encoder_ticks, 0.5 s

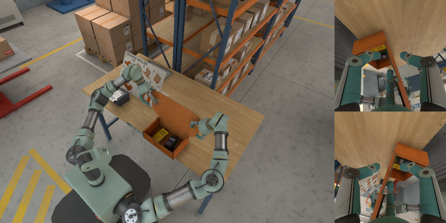R joints 115 35 -95 68 -85 101 17, 593 -164 1006, 9 49 -87, -98 21 2, 51, tips 0 -34 147, 29 17 146, -29 17 146. L joints 101 37 -65 69 -114 122 13, 586 188 1007, 11 -49 -86, 97 23 -1, 51, tips 0 34 147, 29 -17 147, -29 -17 146. Torso joints 175. Base. Camera -33 -445 1952, 50 41 -76, 65 -76 1
3352,2448,965,2818,1079,3201,2239,51,0,-34,147,29,17,146,-29,17,146,3192,2464,1304,2839,750,3433,2191,51,0,34,147,29,-17,147,-29,-17,146,175,0,0,2048

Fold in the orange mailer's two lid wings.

3352,2447,967,2822,1079,3197,2245,51,0,-34,146,28,16,147,-28,17,146,3192,2461,1306,2840,750,3430,2197,52,0,34,147,29,-17,147,-30,-17,147,175,0,0,2048
